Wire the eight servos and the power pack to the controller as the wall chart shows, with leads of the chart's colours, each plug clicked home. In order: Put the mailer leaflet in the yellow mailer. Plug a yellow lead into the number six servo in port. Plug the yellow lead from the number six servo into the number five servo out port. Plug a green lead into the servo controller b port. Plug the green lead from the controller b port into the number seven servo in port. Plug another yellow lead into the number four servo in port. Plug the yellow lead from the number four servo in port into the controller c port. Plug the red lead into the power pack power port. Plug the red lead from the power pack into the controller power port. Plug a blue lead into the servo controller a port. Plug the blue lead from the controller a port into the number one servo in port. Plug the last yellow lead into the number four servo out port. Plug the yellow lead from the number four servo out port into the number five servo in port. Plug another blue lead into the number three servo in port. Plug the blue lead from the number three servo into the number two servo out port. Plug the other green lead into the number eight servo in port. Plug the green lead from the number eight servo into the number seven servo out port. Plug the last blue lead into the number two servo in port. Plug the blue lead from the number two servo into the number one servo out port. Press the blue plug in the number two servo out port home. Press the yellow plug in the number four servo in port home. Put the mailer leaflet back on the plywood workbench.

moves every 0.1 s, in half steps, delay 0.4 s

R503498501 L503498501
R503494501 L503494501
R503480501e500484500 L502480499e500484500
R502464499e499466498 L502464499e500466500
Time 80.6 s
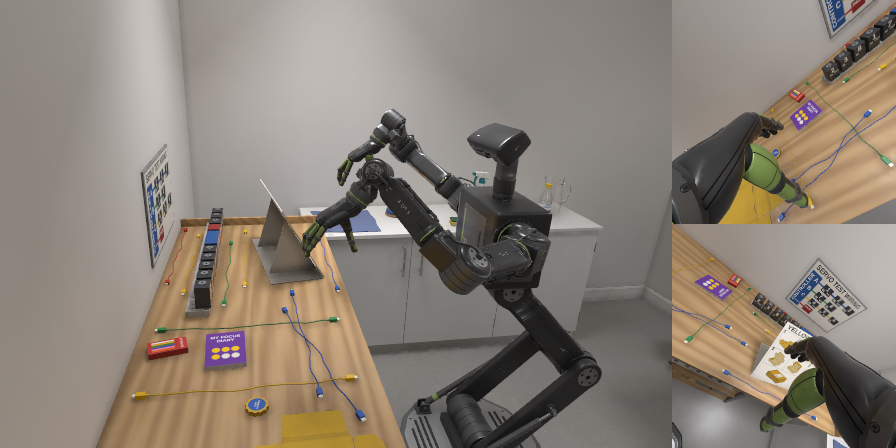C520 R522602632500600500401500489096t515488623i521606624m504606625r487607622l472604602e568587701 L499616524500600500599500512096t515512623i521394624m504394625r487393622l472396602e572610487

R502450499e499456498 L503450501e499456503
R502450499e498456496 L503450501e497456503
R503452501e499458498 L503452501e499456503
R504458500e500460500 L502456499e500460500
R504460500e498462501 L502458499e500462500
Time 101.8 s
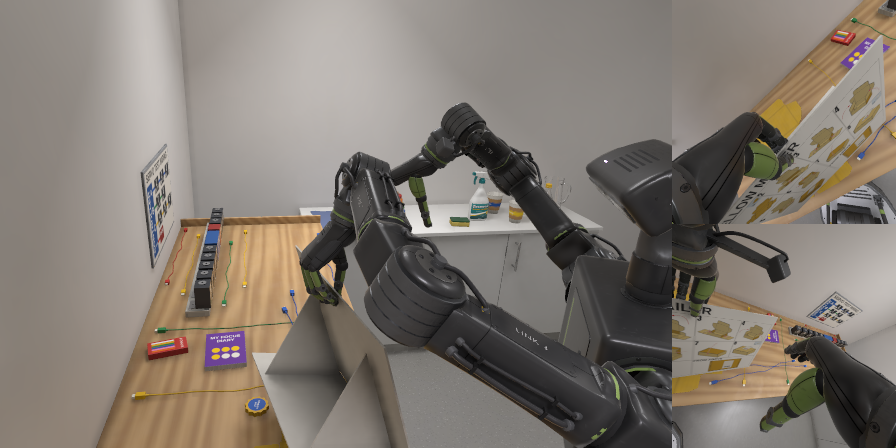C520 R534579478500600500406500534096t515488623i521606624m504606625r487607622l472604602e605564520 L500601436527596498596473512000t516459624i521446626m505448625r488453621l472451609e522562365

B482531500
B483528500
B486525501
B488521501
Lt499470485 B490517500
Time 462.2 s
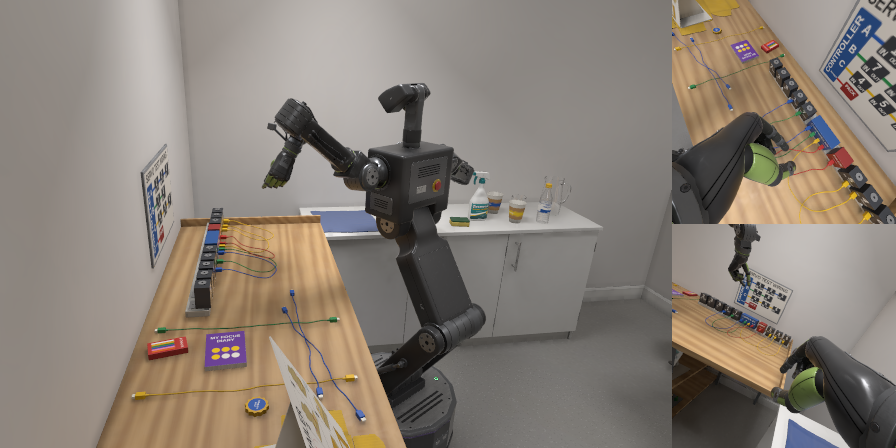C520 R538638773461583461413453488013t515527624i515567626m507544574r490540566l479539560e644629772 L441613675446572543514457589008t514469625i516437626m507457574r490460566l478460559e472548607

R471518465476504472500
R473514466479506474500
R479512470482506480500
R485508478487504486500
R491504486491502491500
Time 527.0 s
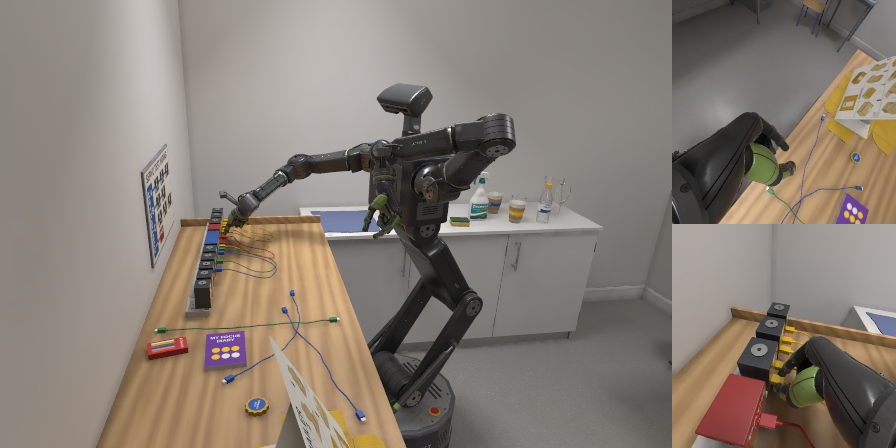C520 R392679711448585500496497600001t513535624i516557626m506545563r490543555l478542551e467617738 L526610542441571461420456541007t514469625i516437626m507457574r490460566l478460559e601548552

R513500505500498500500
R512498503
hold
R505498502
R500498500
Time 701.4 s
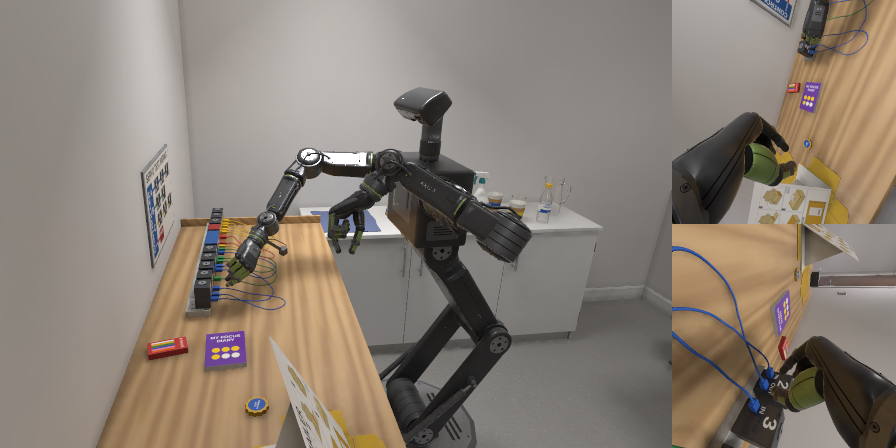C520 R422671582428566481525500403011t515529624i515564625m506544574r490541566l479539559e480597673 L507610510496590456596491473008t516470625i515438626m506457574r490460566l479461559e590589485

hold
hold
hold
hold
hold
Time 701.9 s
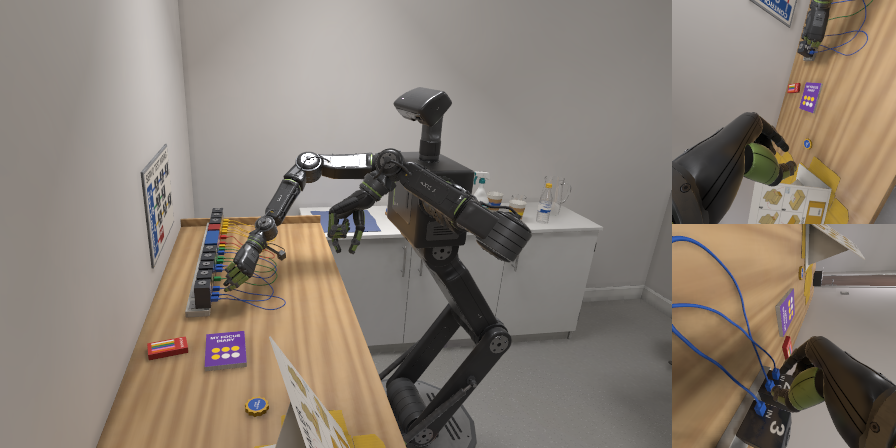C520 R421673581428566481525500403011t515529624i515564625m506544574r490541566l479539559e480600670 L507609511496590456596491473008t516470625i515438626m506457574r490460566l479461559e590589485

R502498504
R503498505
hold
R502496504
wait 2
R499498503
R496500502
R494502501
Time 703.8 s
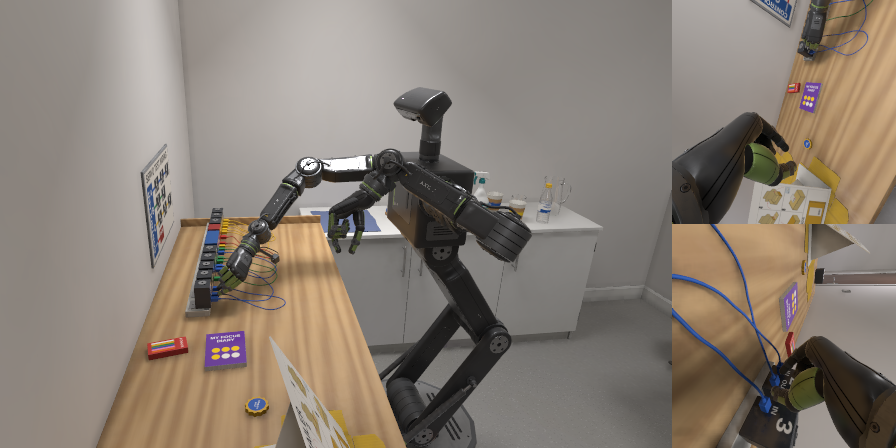C520 R415677581428566481525500403011t515529624i515564625m506544574r490541566l479539559e480604667 L507609511496590456596491473008t516470625i515438626m506457574r490460566l479461559e590589485

R501500497t501516495i502487496m500500497r500500497l500501498
Rt502523492i503479492l501500497
Rt502517494i503484494m500500497r500500497l501501497
Rt502517493i503483493m500500497r500500497l501501497
Rt502519493i503482493m500500497
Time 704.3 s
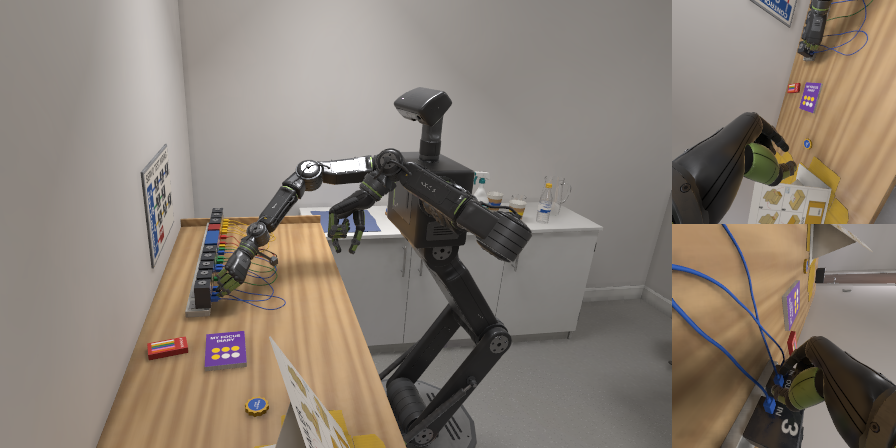C520 R414679580428566481525500403003t515535623i516560624m506544573r490541565l479539559e480607665 L507609511496590456596491473008t516470625i515438626m506457574r490460566l479461559e590589485

Rt502520492i504480492m500500497r500500497l500500498
Rm500500497r500501497l500500498
hold
Rt501520492i500479491m500500497r500501497l500501498
hold
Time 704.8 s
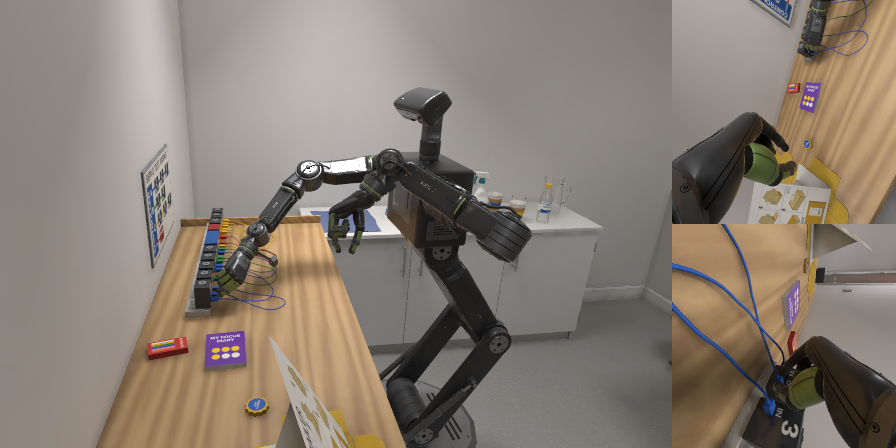C520 R414679580428566481525500403001t516536623i517559624m507544568r490541561l479540554e480607665 L507609511496590456596491473008t516470625i515438626m506457574r490460566l479461559e590589485

R503500503500500500500t501521492m500500497r500501498
R503500505m500501498l500501499
R499502507
R496502506
R494502505
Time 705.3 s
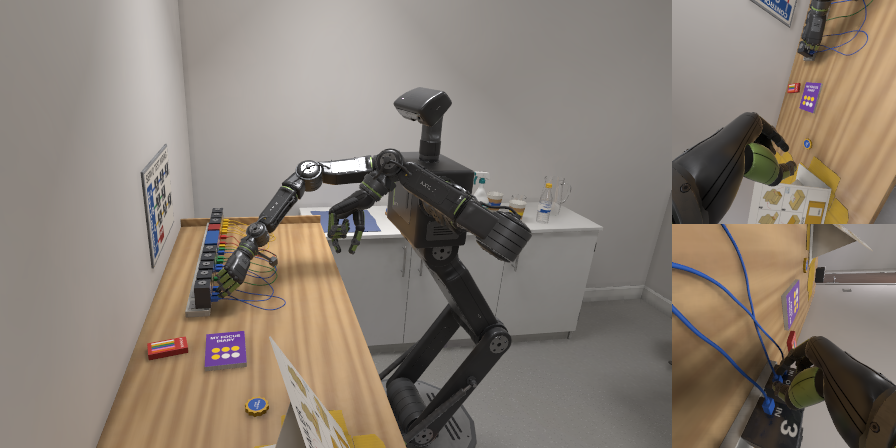C520 R414678580427566481525500403001t517536623i521559625m507544564r490542557l478541552e480607665 L507609511496590456596491473008t516470625i515438626m506457574r490460566l479461559e590589485

R494502505
Rt502520492i499479490r500501499
hold
Ri497478490
R494502507t501521491i491479489
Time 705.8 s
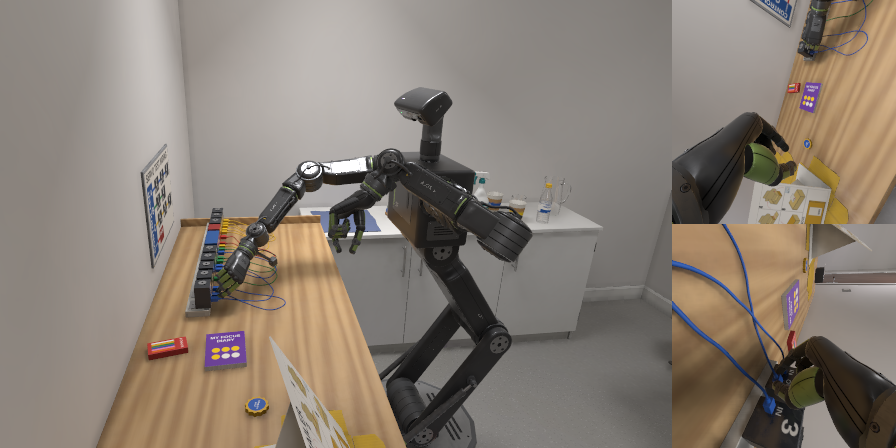C520 R414679580428566481525499403001t517536623i521559625m507545563r490542556l478542551e480607665 L508609511496590456596491473008t516470625i515438626m506457574r490460566l479461559e590589485

R488494503494502501500t502519492i494484492
R479488507487504501500t505520492i502481492
R477492506487504501500
R476492505
R477494502502502504500
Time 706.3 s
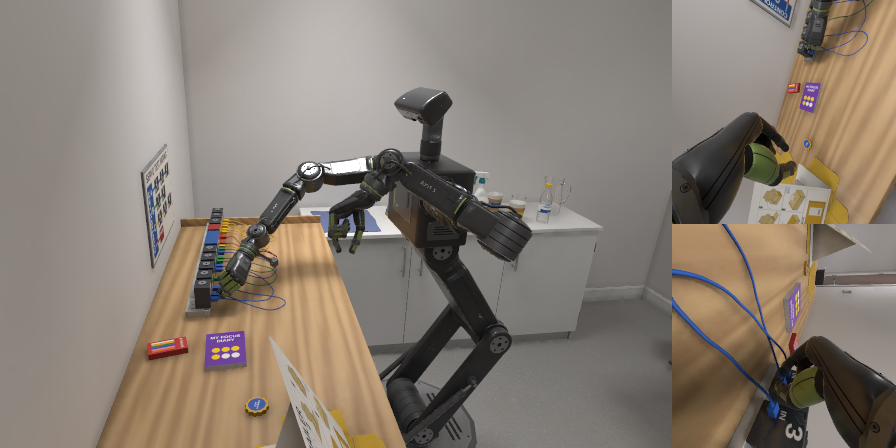C520 R415680580429567479526498403000t513537623i519556623m507545563r490543556l478542551e481609665 L508609511496590456596491473008t516470625i515438626m506457574r490460566l479461559e590589485

R478494501506502504500
R483494501506504504500
R492494502506504504500
R496494502506502504500
R500494500
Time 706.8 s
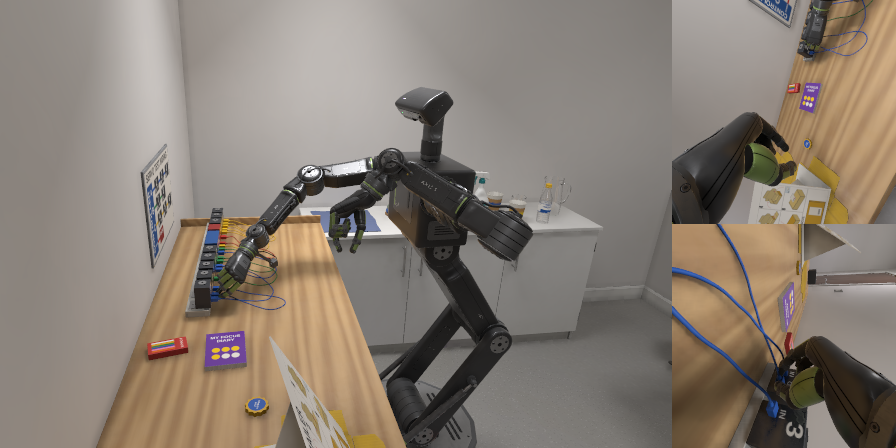C520 R414679580429567477526494404000t514537623i522556624m507545563r490543556l478542551e481612667 L508609511496590456596491473008t516470625i515438626m506457574r490460566l479461559e590589485

R500494500503500503500t504522491
R500494500
R496494500
R491494500
hold
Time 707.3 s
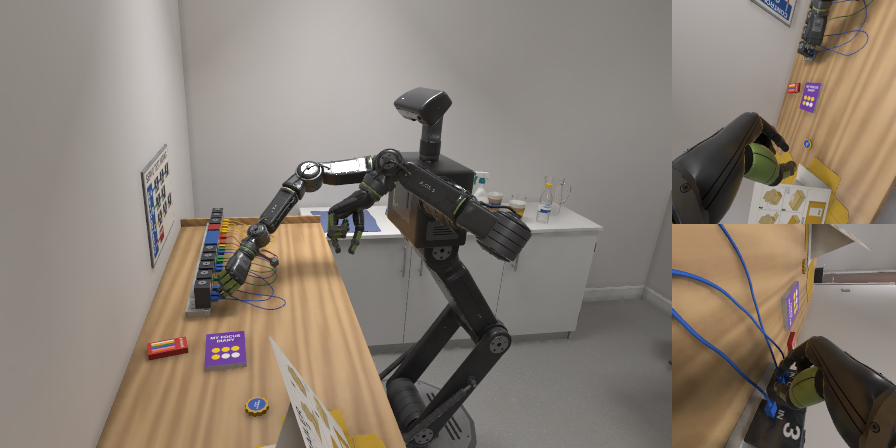C520 R415679580428567481525499403000t514537623i521555624m507545563r490543556l478542551e480607665 L507610511496590456596491473008t516470625i515438626m506457574r490460566l479461559e590589485

hold
hold
R493494503t504521492
R495494504t503513496i497490496m500499504r500499502l501499502
R497490503t502501500i495501500m500498507r500498506l500499504
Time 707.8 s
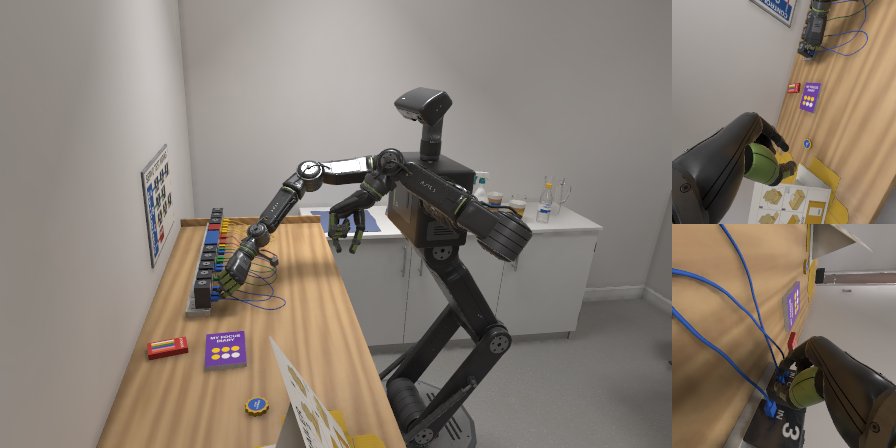C520 R415679580428567481525500403000t514536623i521555624m507545563r490543556l478542551e480607664 L507609511496590456596491473008t516470625i515438626m506457574r490460566l479461559e590589485

R497482503t502495501i495507501m500500508r500498509l501498507
R500464504t503495501i497508502m500500506r500498507l501498506
R506446508t502495501i497509502m500500502r500499505
R520438519497502499500t500498501i498504501m500500502l500500502
R527432534492504497500i499500500l500500501
R526432556487506495500t499501500i500498500m500500502
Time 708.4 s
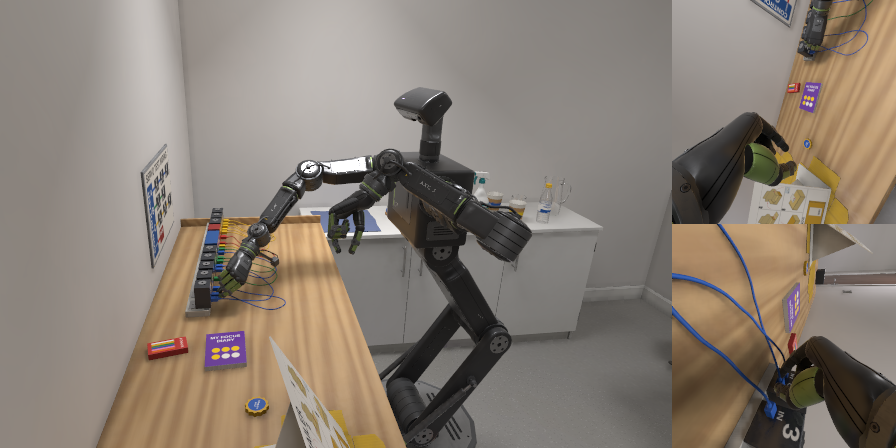C520 R415678580428567481526500403003t515533624i517559624m507544570r490541563l479540556e480604666 L507609510496590456596491473008t516470625i515438626m506457574r490460566l479461559e590589485

R525438577483506492500
R521446592479506492500
R519450599476506491500
R520454605476508491500
R524454604476508491500
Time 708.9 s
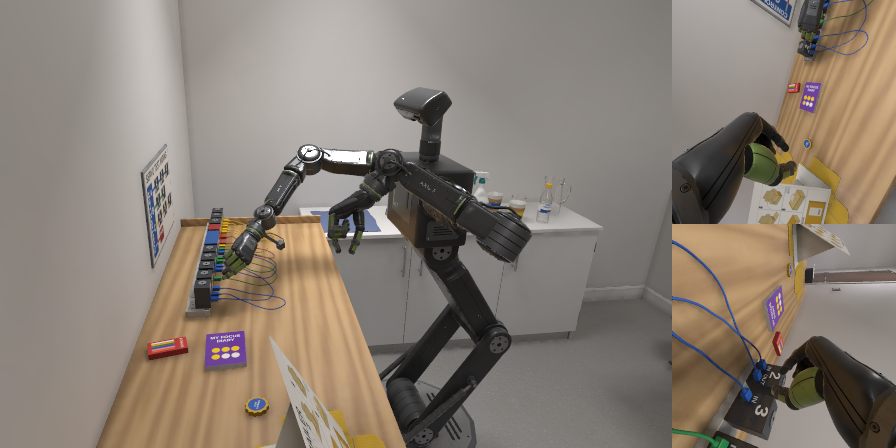C520 R420663587428567479523494403008t515531625i515564626m507544573r490540566l479539559e480594678 L507609510496590456596491473008t516470625i515438626m506457574r490460566l479461559e590589485

R529456601477508493500
R533456599478508495500
R539456599479508497500
R542454595479508498500
R544456594482510499500
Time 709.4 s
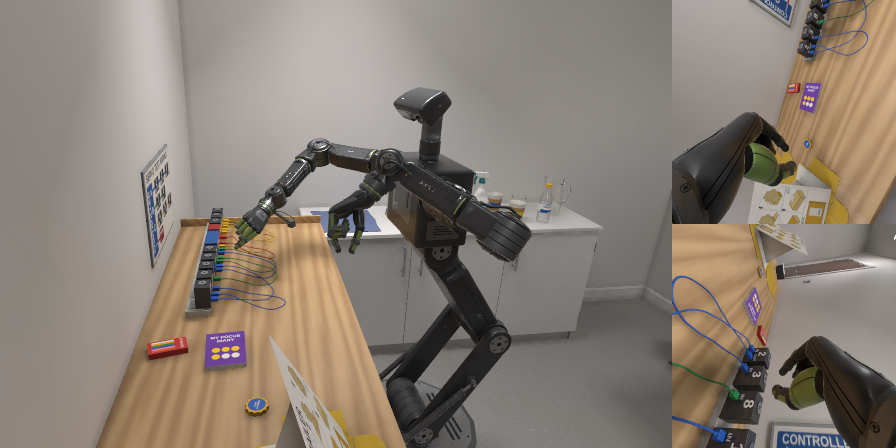C520 R426649615432566469514471405007t515531625i515562626m507544574r490540566l479539559e494596716 L507609511496590456596491473008t516470625i515438626m506457574r490460566l479461559e590590485

R544456594482510499500
R546456594482510499500
R548456590482510499500
R553454586482510499500
R558454583485512500500
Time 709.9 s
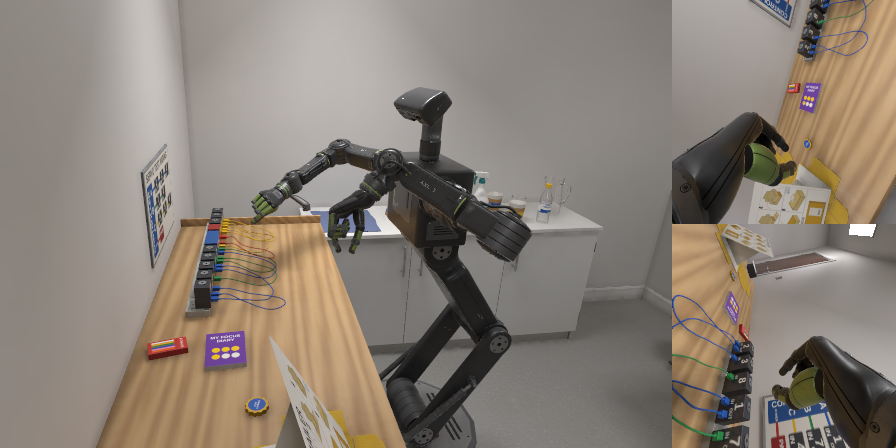C520 R435638639430562464507455411007t515531625i515562626m507544574r490540566l479539559e512599735 L507609511496590456596491473008t516470625i515438626m506457574r490460566l479461559e590589485

R563452579487514501500e622508525
R567452577490514502500e624510515
R567452577490514502500e623508505
R564454576489514501500
R556458569489512501500
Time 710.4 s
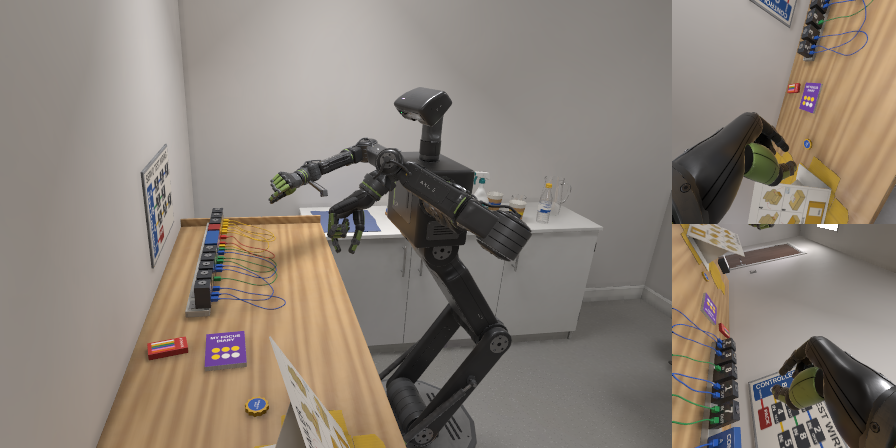C520 R450625665426555462497441419007t515531625i515562626m507544574r490540566l479539559e548600749 L507609511496590456596491473008t516470625i515438626m506457574r490460566l479461559e590589485

R547464560492510502500
R533474542495508503500
R520484524496506502500
R507494510
hold
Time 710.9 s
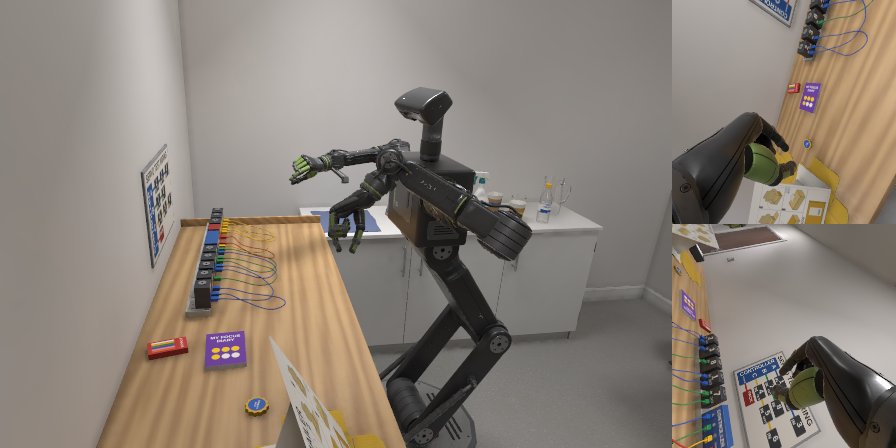C520 R467613685421551467488434426007t515531625i515562626m507544574r490540566l479539559e578601748 L508609511496590456596491473008t516470625i515438626m506457574r490460566l479461559e590589485

R498500501
hold
hold
hold
R497500499
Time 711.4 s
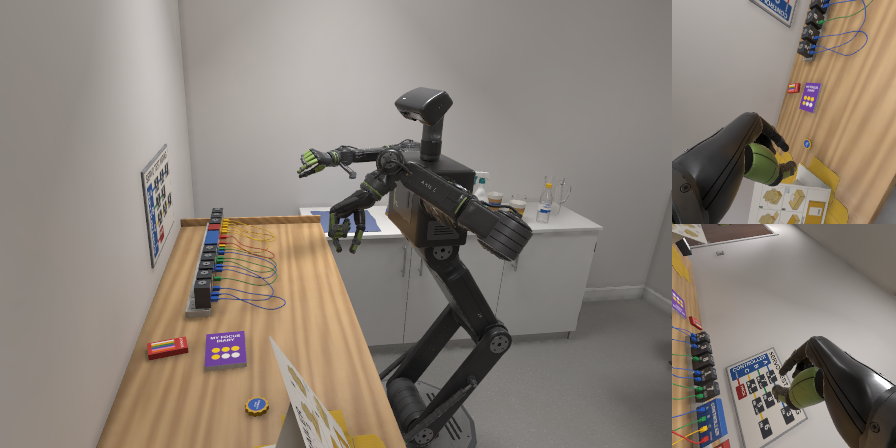C520 R471610690419549468486432428007t515531625i515562626m507544574r490540566l479539559e583601746 L508609511496590456596491473008t516470625i515438626m506457574r490460566l479461559e590589485

R497500497
hold
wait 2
R503500507502502499500
R507502519504506498500
R511504537508514498500
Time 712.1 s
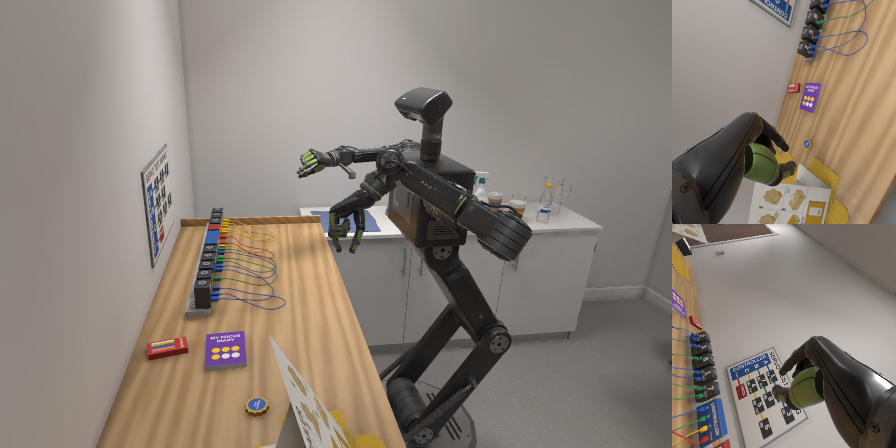C520 R471610690419550468486432428007t515531625i515562626m507544574r490540566l479539559e583601746 L507609511496590456596491473008t516470625i515438626m506457574r490460566l479461559e590589485

R514506555512520501500
R519506570515526500500
R520506577517528499500
R520508572514526498500
R516508563513524499500
R509506544510518498500
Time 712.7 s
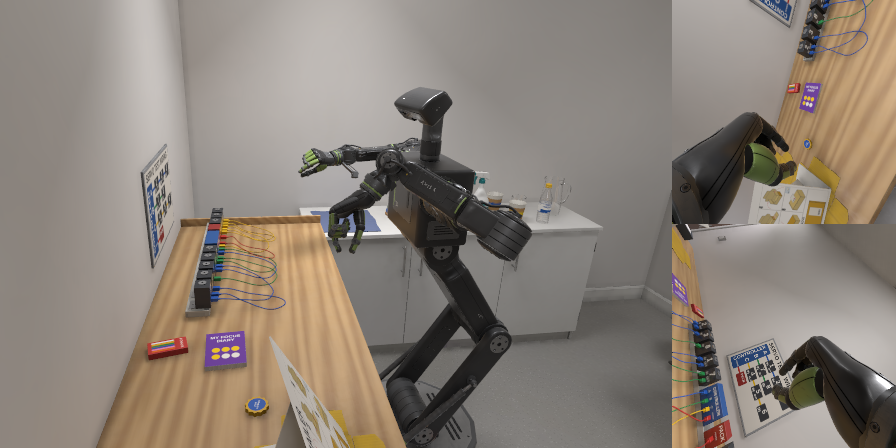C520 R473612698417551479480436426007t515531625i515562626m507544574r490540566l479539559e589599744 L507609511496590456596491473008t516470625i515438626m506457574r490460566l479461559e590589485

R504502527505510497500
R501500513504504498500
hold
hold
hold
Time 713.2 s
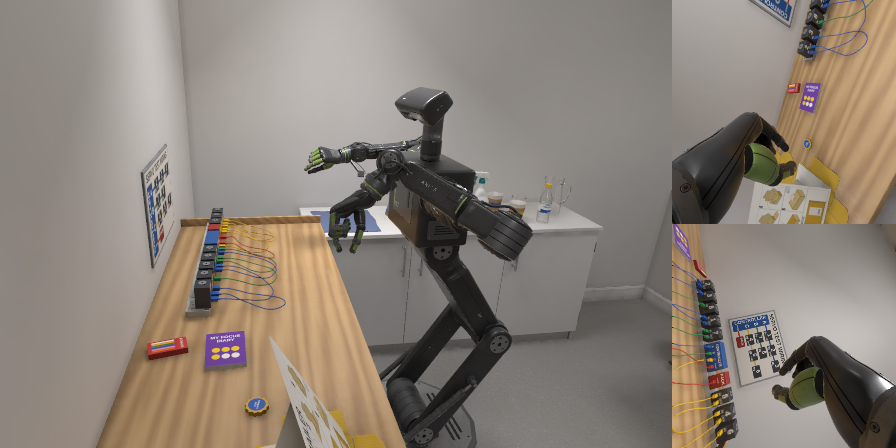C520 R478614716416553504462445425007t515531625i515562626m507544574r490540566l479539559e601594738 L508609511496590456596491473008t516470625i515438626m506457574r490460566l479461559e590589485

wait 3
L488506503498502501500t500501500i500498500
L477512506497504499500
L458524513496506500500
L439536520494508501500
L421548524492512502500
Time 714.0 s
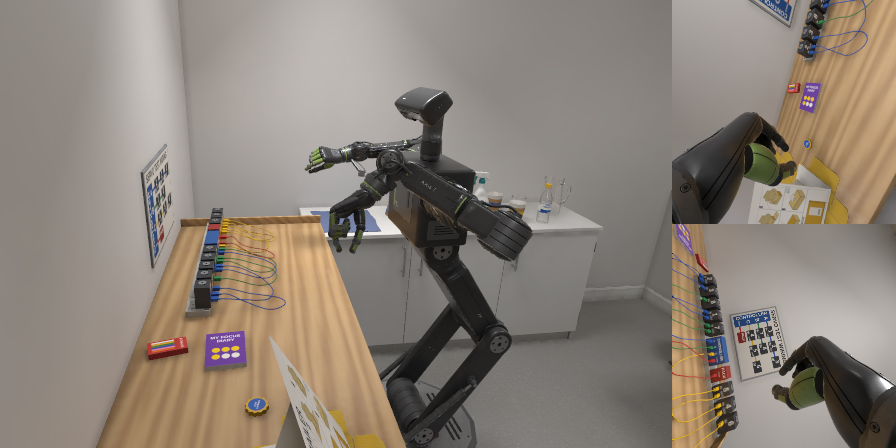C520 R478614718416554506460447425007t515531625i515562626m507544574r490540566l479539559e601592737 L507610511495590456596491473008t516470625i515437626m506457574r490460566l479461559e589589485

L412556525490514502500
L411562528491514504500
L415562526492516506500
L425558524494516505500
L437550520496512506500
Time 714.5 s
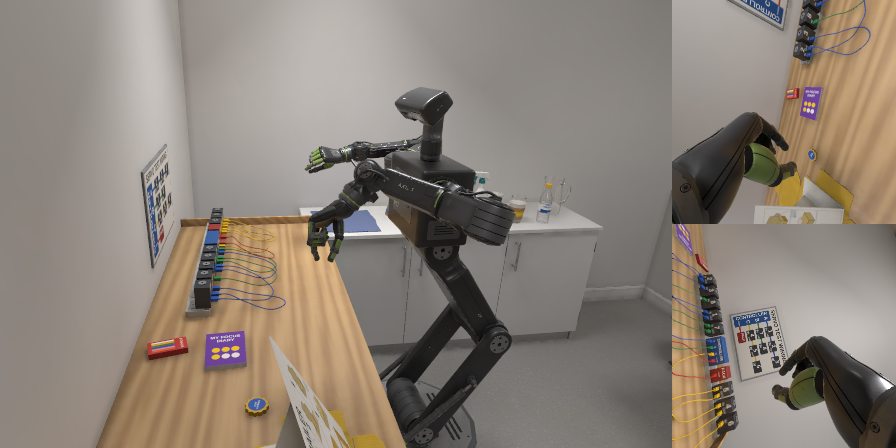C520 R478614718416554506460447425007t515531625i515562626m507544574r490540566l479539559e601592737 L490620516492586450593489466009t515471625i515436626m506456574r490460566l479461559e576580486

L454536515498508505500
L473522508497506503500
L488508503
hold
hold
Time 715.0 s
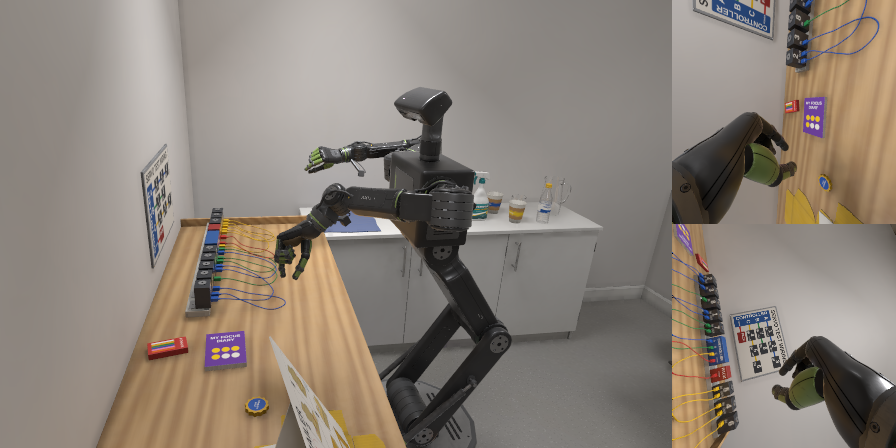C520 R478614718416554506460447425007t515531625i515562626m507544574r490540566l479539559e601592737 L471634522483583447589490456009t515471625i515436626m506456574r490460566l479461559e559577490

hold
hold
hold
L498500496
L497500495
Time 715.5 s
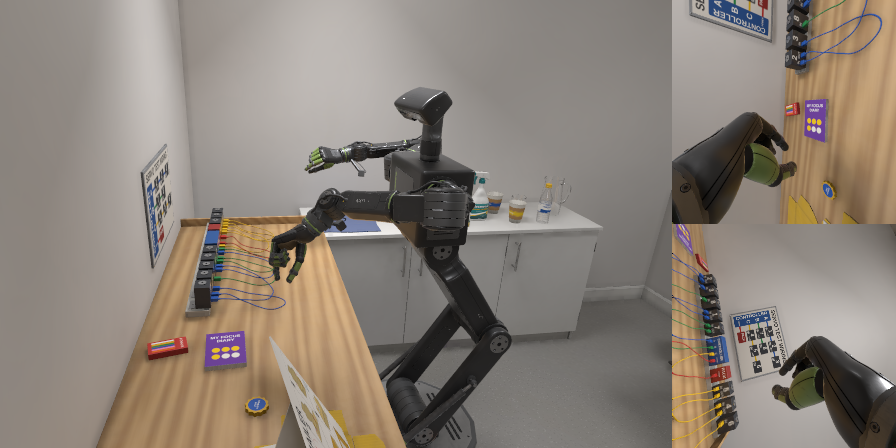C520 R478614718416554506460447425007t515531625i515562626m507544574r490540566l479539559e601592737 L470635522482582446589490455009t515471625i515436626m506456574r490460566l479461559e557577490

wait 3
B500499497
B501495487
B502489471
L499498503500500500500 B502483456
B503478443
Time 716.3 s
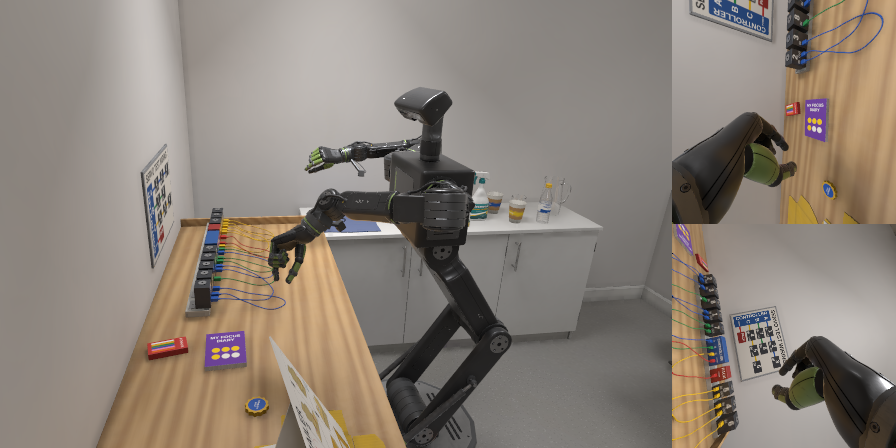C520 R478614718416554506460447425007t515531625i515562626m507544574r490540566l479539559e602592738 L469635522482582447589490455009t515471625i515436626m506456574r490460566l479461559e557578491

B503474435
L500498504 B503473430
B503473429
B503474432
B503476439
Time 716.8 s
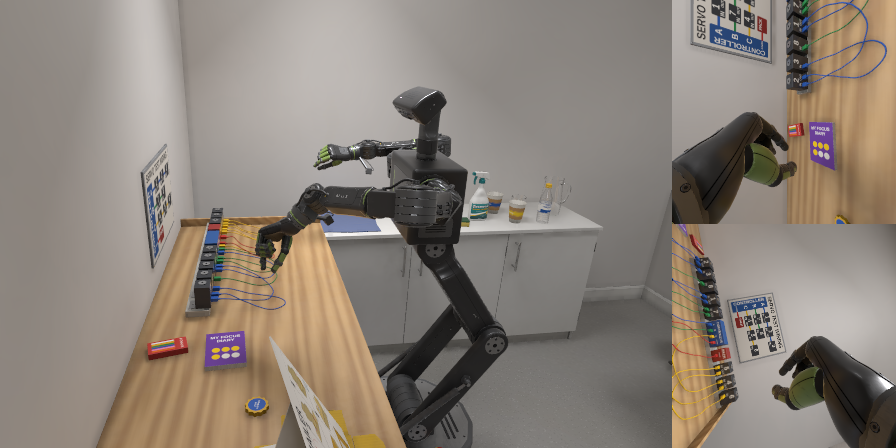C520 R489614736417554517452447430007t515531625i515562626m507544574r490540566l479539559e613592740 L456635542475583450583491444009t515471625i515436626m506456574r490460566l479461559e540578500

B503481450
B502486463
B501492479
B501496490
B503496487
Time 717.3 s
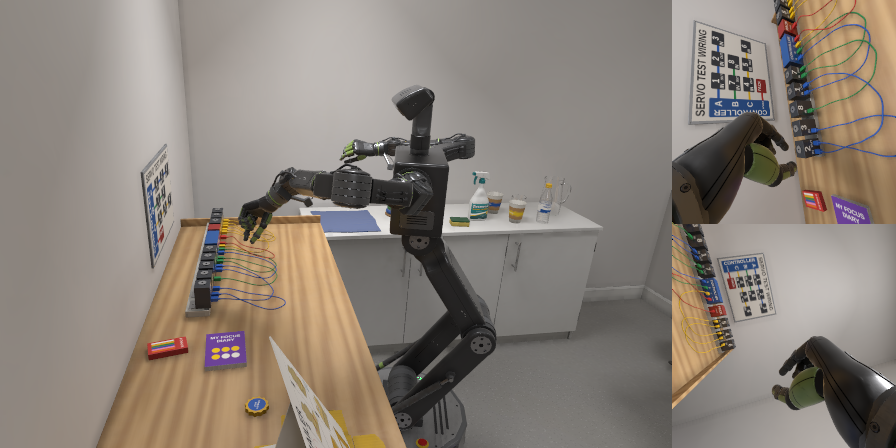C520 R520614772425554538435447446007t515531625i515562626m507544574r490540566l479539559e643592741 L436635594463583458565490424009t515471625i515436626m506456574r490460566l479461559e504578532

B506492473
B509486456
B512482443
B514479434
B514477430
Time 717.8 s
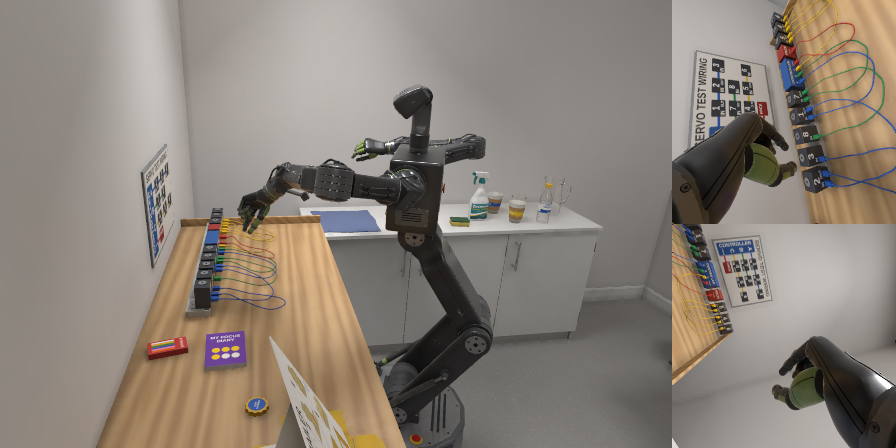C520 R530613778428554544431447451007t515531625i515562626m507544574r490540566l479539559e650592740 L433635607459583461559491419009t515471625i515436626m506456574r490460566l479461559e496578542

B514476429
B514478432
B512481439
B510484450
B508488464
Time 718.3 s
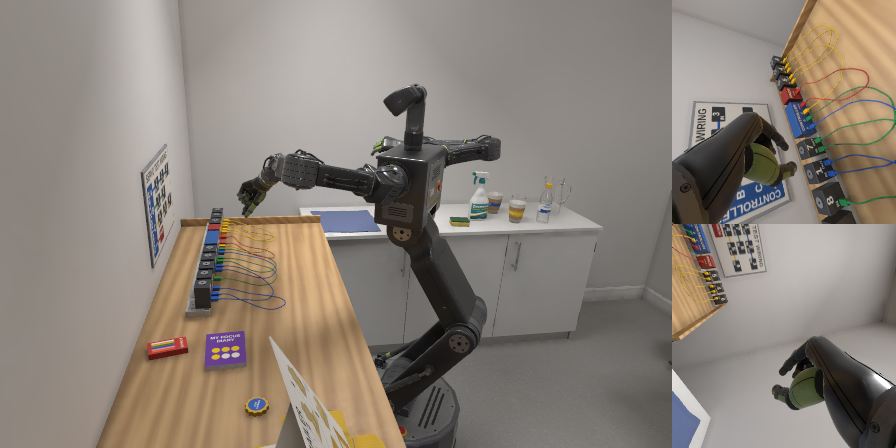C520 R558614799440554559421447468007t515531625i515562626m507544574r490540566l479539559e667592733 L425635654452583471539490408009t515471625i515436626m506456574r490460566l479461559e470578577

B505494479
hold
hold
hold
hold
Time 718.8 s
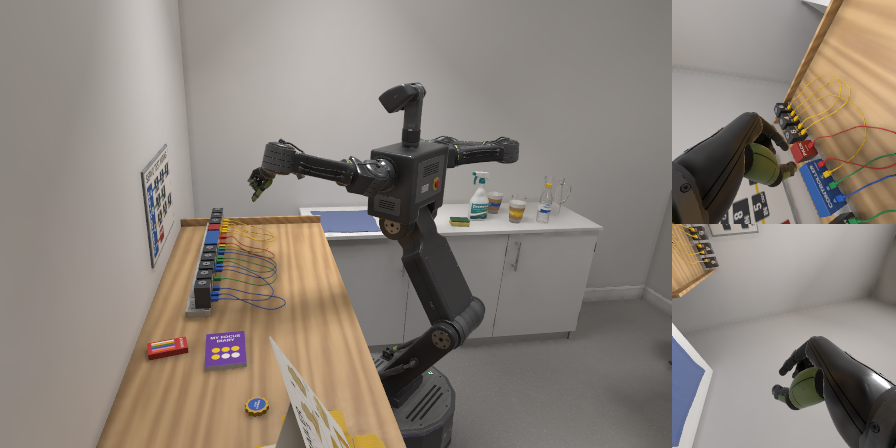C520 R584614809451554568417447483007t515531625i515562626m507544574r490540566l479539559e677593726 L427635691447582480522490403009t515471625i515436626m506456574r490460566l479461559e459578602

hold
hold
hold
hold
hold
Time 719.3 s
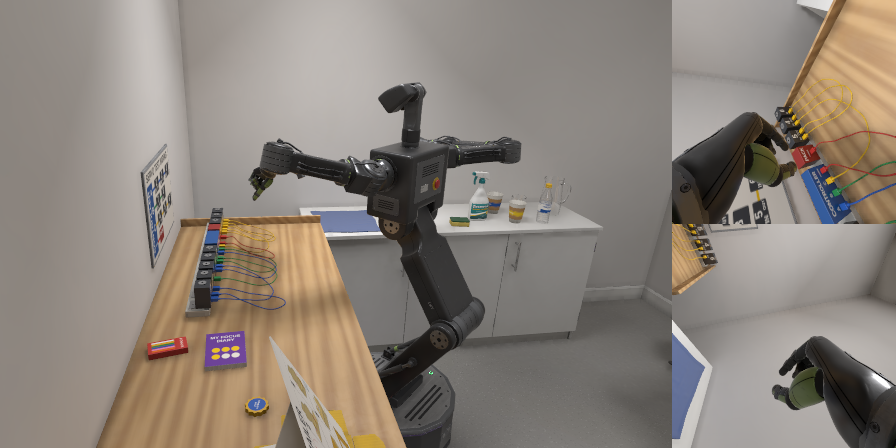C520 R585614809452554569417447484007t515531625i515562626m507544574r490540566l479539559e678592725 L427635692447583481520491403009t515471625i515436626m506456574r490460566l479461559e458578604

L494504507
L490512516501502502500
L480522533501506506500
L471534547502508508500
L463544557503508507500
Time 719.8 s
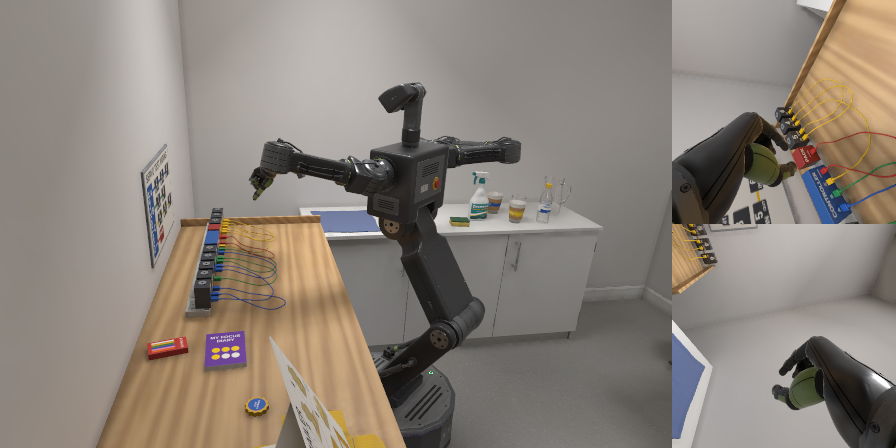C520 R585614809452554569417447484007t515531625i515562626m507544574r490540566l479539559e678592725 L427635692447583481520491403009t515471625i515436626m506456574r490460566l479461559e458578604

L456550562504510509500
L453554566503510512500e483524567
L454556563504510514500e485530568
L456558562504508514500e488540565
L455560560504508514500e492546563
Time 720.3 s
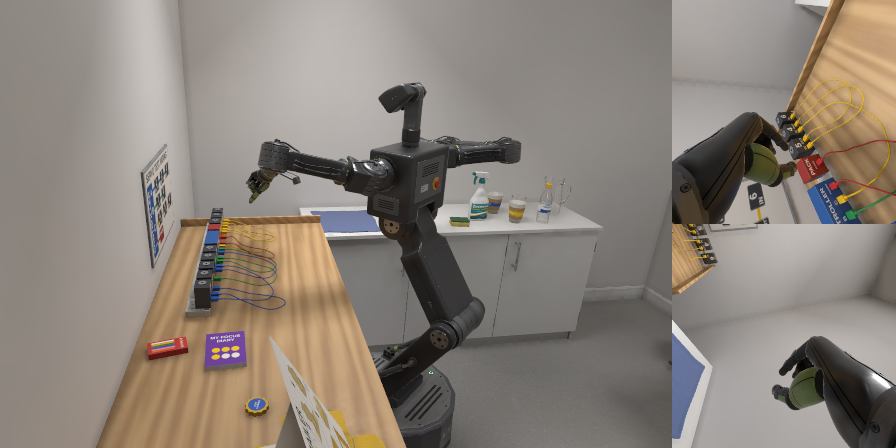C520 R585614809452554569417447484007t515531625i515562626m507544574r490540566l479539559e678592725 L421642702442580484516492402009t515471625i515436626m506456574r490460566l479461559e455580614

L456562558504508514500
L459562550504508514500
L464562537505506511500
L469556523504504509500
L478542510
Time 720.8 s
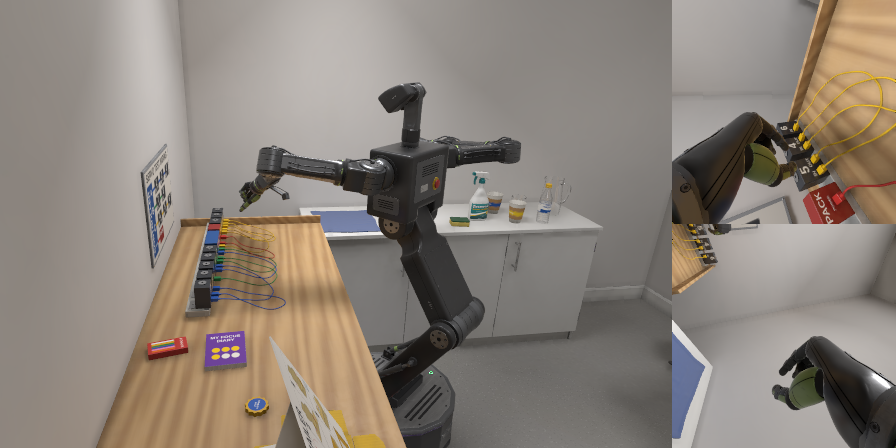C520 R585614809452554569417447484007t515531625i515562626m507544574r490540566l479539559e678592725 L408657720433573491509496401009t515471625i515436626m506456574r490460566l479461559e451589632

L487526501
L494510496
hold
hold
hold
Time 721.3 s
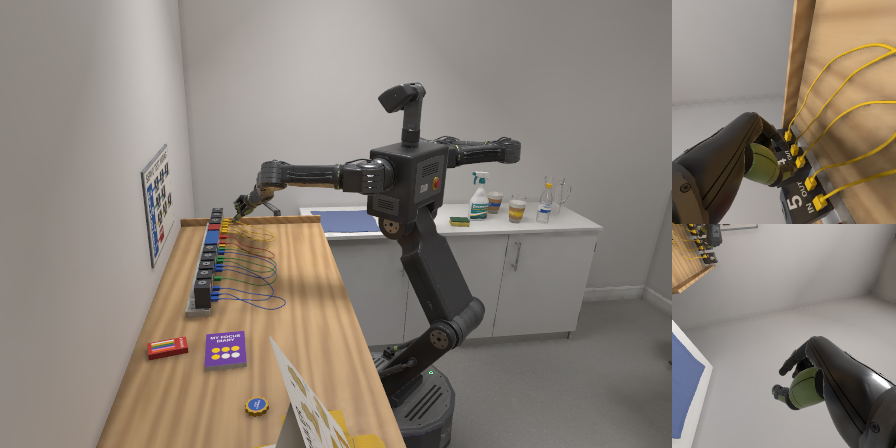C520 R585614809452554569417447484007t515531625i515562626m507544574r490540566l479539559e678592725 L399673729427568495505498400009t515471625i515436626m506456574r490460566l479461559e451603643

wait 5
L501498497
hold
hold
L498498496
L496500495
L489502496
L487504495
L485506496
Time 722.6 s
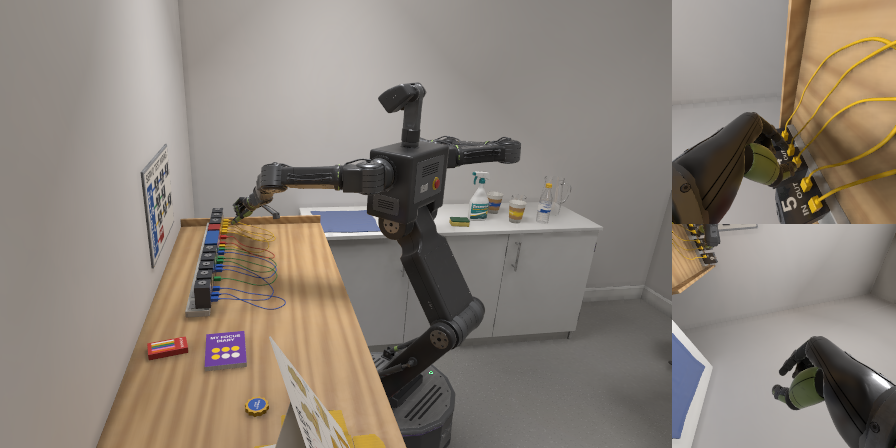C520 R585614809452554569417447484007t515531625i515562626m507544574r490540566l479539559e678593725 L398674729426567496505499400009t515471625i515436626m506456574r490460566l479461559e452604643

L482506495
L482508495
L482508495
L487510495
L492510497
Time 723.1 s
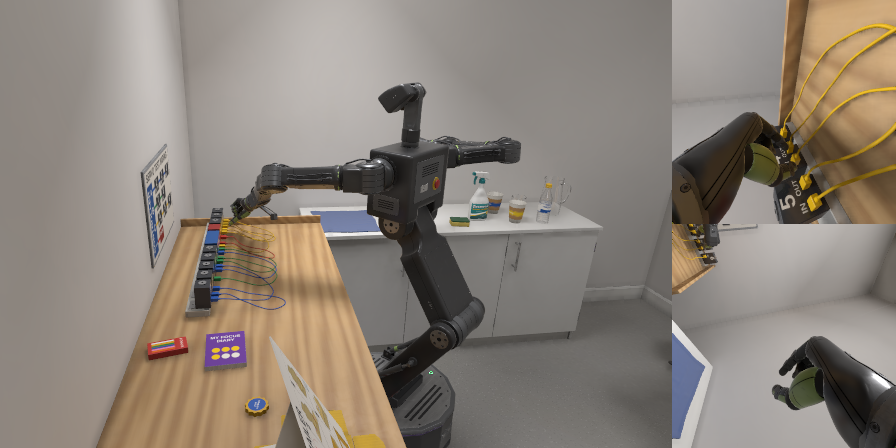C520 R585614809452554569417447484007t515531625i515562626m507544574r490540566l479539559e678593725 L395676729426567495505499400009t515471625i515436626m506456574r490460566l479461559e452605644

L495508498
L497504499t500497499i500502499
Lt500498500i500502500
L500498500
Lt499495500i499499500
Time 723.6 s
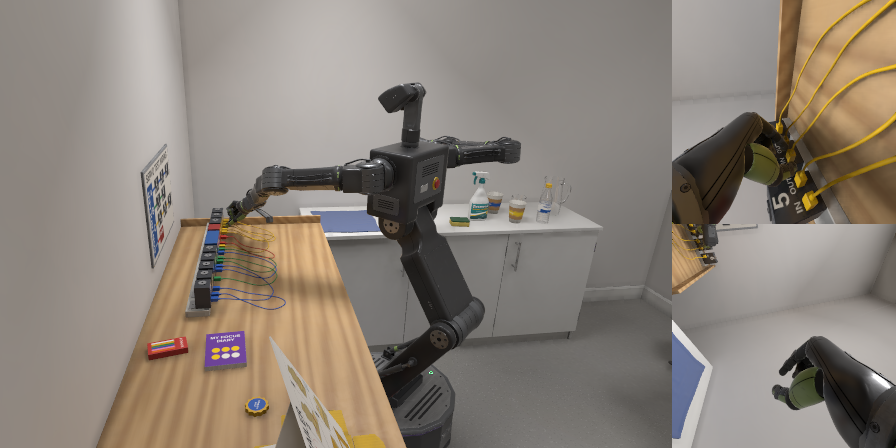C520 R585614809452554569417447484007t515531625i515562626m507544574r490540566l479539559e678592725 L391679728426567496505499400010t515471625i515436626m506456574r490460566l479461559e452608645

Lt500494500i500499500
Lt500494500
Lt500495500i500499500
Lt500496498i500504499
Lt501487495i502514496m500500497r500499498l500500498
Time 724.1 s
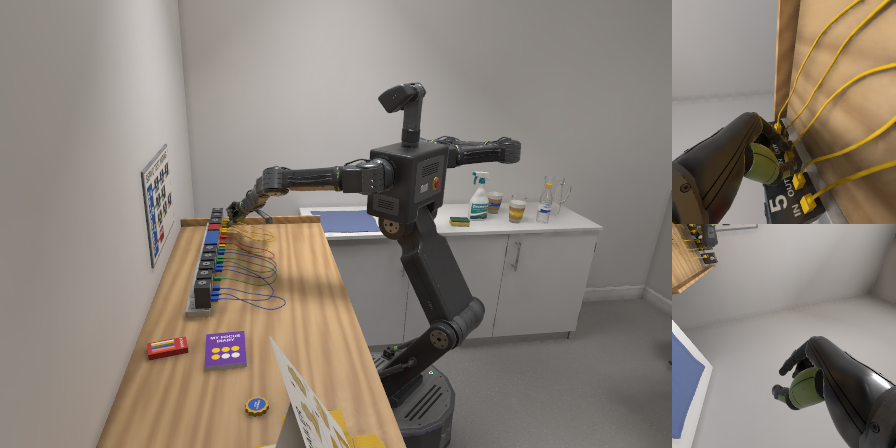C520 R585614809452554569417447484007t515531625i515562626m507544574r490540566l479539559e678592725 L391679728426567496505499400006t515468625i515437626m506457574r490460566l479461559e452608646

Lt502479490i504523491r500500497
Lt502476490i504525490m500500497l501500497
Lm500500497r500500497
Lm500500497r500500497l501499497
Lt502477490m500500497
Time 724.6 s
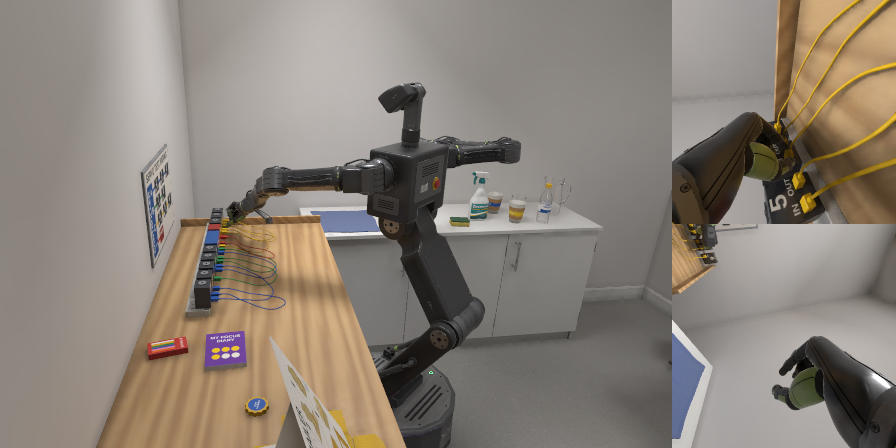C520 R585614809452554569417447484007t515531625i515562626m507544574r490540566l479539559e678593725 L391679728426567496505499400000t515462624i516438625m506456573r490460565l479461558e452608646

Lm500500497r500500497l500500498
Lt502477490m500500497l500500498
hold
L502502499t503477490m500500497r500499498l500499498
L501504497
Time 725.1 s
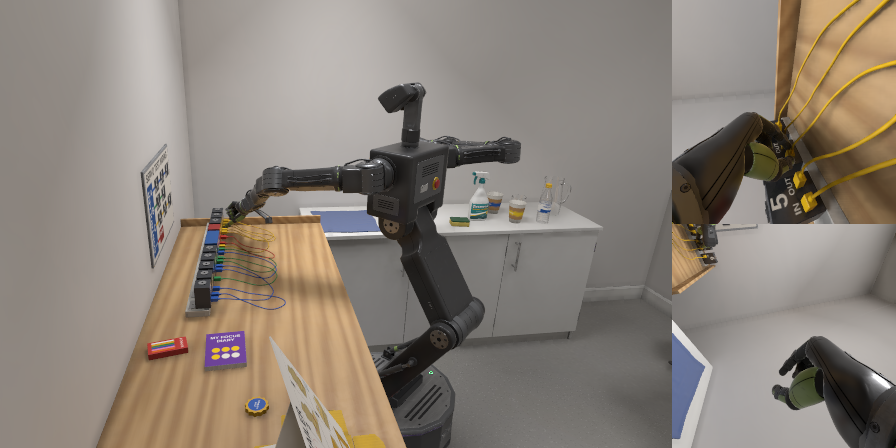C520 R585614809452554569417447484007t515531625i515562626m507544574r490540566l479539559e678592725 L390679728426567495505499400000t516461624i521439625m506456569r490460561l479460555e452608646

L498506496
L496506495t503477490m500499498r499499499l500499499
hold
hold
Lt504477490i499524489r500499499
hold
